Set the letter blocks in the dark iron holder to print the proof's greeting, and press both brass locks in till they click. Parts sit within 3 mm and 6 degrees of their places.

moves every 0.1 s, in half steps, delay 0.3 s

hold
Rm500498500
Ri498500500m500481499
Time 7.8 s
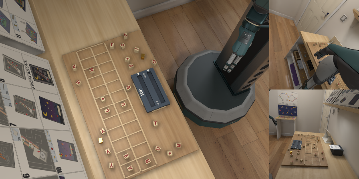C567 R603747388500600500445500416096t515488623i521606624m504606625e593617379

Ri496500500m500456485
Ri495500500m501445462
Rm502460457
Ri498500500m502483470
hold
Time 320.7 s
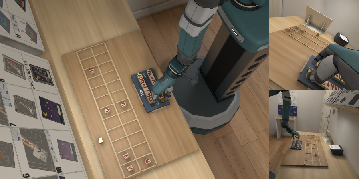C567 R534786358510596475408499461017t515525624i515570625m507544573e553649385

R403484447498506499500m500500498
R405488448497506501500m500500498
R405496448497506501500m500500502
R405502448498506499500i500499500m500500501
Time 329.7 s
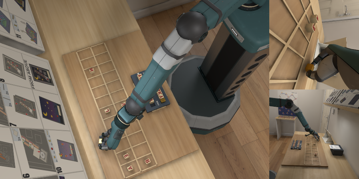C567 R471793315435576507489499401008t515529624i516561625m507544571e547684378

R494498498487534467500
R496498499487536469500
R496498499486536471500
R496498501485538472500
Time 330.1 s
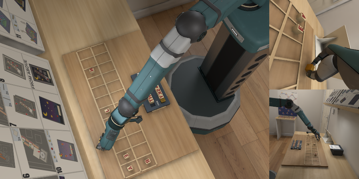C567 R471793315458590513469499405008t514530624i516561625m507544571e546684379

R496500501482538476500
R497500501482540478500
R497500503479540479500
R497500503479540481500
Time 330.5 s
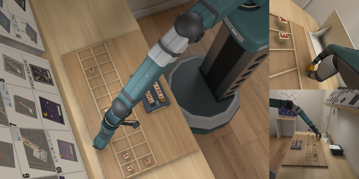C567 R471793314483598511444500417008t514530624i516561625m507544571e545687380

R497500503478540483500t502503499m500500499
R499502504476540484500
R499502504473538485500
R499502504473538487500
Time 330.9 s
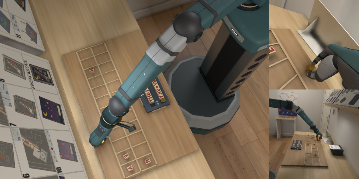C567 R471793314501600498422500437008t514530624i516561625m507544571e544687381

R501502504472536489500
R501502504473532492500
R501498504477526493500
R503478505487514496500
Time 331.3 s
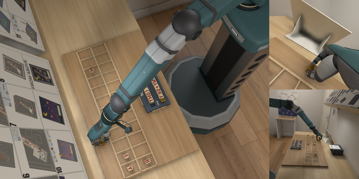C567 R471793314508597478407500463008t516529624i516561625m507544570e544686382

R508458509498502499500
R528452523504496501500
R553458539506494502500
R570472551506492502500
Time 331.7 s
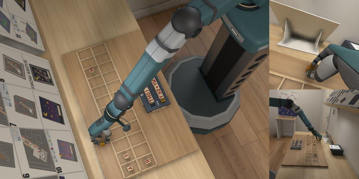C567 R472792314508592461402500481009t516529624i516561625m507544570e543682383

R578484558508492502500
R580488558508492500500
R580488558508492500500
R582492559508492500500
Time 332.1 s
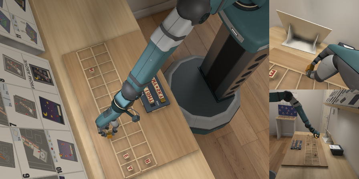C567 R481783322507593464403499477008t516529624i516561625m507544570e546665384

R582496559508492500500
R582504559508492500500
R580510558506492500500
R581514556506492502500
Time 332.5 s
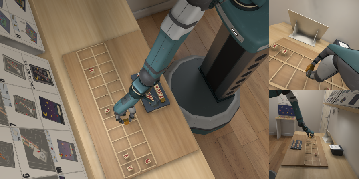C567 R498781336508595469404499472008t516529624i516561625m507544570e549653387

R576514553506492502500
R560514542506492500500
R543514530504494499500
R522510515
